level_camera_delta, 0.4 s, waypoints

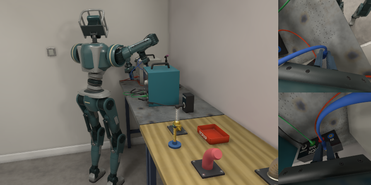R 83 425 2047, 39 92 2, 2 -3 100, 12. L -92 536 2159, 20 93 -32, -81 34 47, 13. Base. Camera 1487, -1 30 95, 100 3 0

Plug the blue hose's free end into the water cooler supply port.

R499578512498480500488 L492501523528529487488 B500500500
